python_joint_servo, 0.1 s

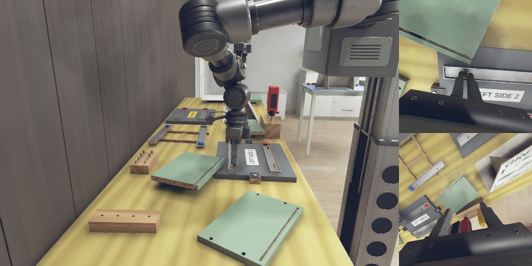R joints 130 59 -126 138 -75 12 -1, 366 -373 290, 0 0 -100, -25 -97 0, 64. L joints 82 12 -122 116 -63 -21 6, 364 119 42, 0 0 -100, -9 -100 0, 10. Torso joints 795. Base. Camera 335 979 396, 16 -94 -30, -99 -17 0
right.servo_j([2.268, 1.032, -2.198, 2.411, -1.315, 0.216, -0.016])
right.gripper.move(0.064)
left.servo_j([1.434, 0.210, -2.123, 2.030, -1.095, -0.371, 0.105])
left.gripper.move(0.010)
torso.move(0.795)
base.move(0.000, 0.000, 0.000)

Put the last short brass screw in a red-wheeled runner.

left.servo_j([1.434, 0.210, -2.123, 2.028, -1.095, -0.370, 0.104])
left.gripper.move(0.020)
